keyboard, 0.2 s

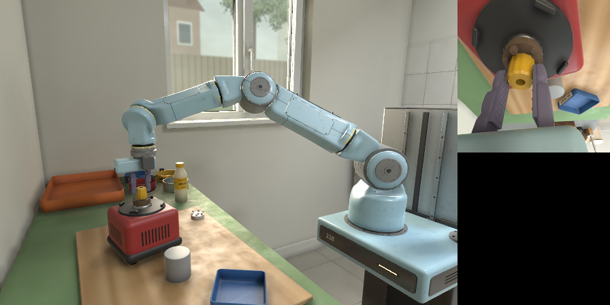R -236 237 756, 0 100 0, 85 0 53, 27. Base. Camera 1277, 0 18 98, 100 1 0

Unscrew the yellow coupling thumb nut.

> z16
